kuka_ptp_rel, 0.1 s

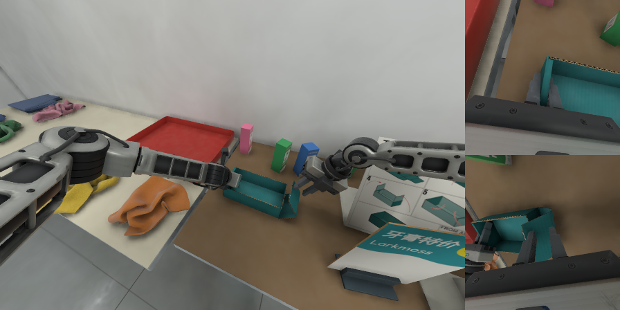R joints 97 62 -118 108 -87 46 -113, 447 -230 896, 20 33 -92, -39 -83 -39, 24. L joints 82 14 -120 83 -145 39 -98, 559 -1 827, 60 -28 -75, -42 -91 -1, 9. Torso joints 434. Base. Head 0 40. Camera 124 0 1316, 77 0 -64, 0 -100 0

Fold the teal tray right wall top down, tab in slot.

R: PTP_REL {A1 -1.10, A2 -0.76, A3 -0.71, A4 2.00, A5 -10.36, A6 -2.78, A7 9.42}
R: GRIP(64.0)
L: PTP_REL {A1 -0.03, A2 0.06, A3 0.00, A4 -0.02, A5 -0.06, A6 -0.08, A7 0.02}
L: GRIP(0.0)
